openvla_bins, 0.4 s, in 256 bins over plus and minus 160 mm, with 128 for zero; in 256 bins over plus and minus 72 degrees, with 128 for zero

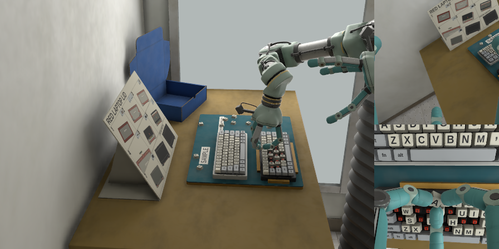R 234 74 1535, -16 91 38, 59 -22 77, 14, tips 0 -14 133, 13 7 133, -14 8 133. L 315 -92 1100, -88 23 42, 28 -47 84, 142, tips 0 82 147, 71 -41 147, -71 -41 147. Camera 802, -2 -90 -43

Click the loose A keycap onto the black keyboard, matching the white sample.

155 155 95 134 99 101 0 128 128 128 128 128 128 128 128 128 128 128 127 128 128 128 255 128 128 128 128 128 128 128 128 128
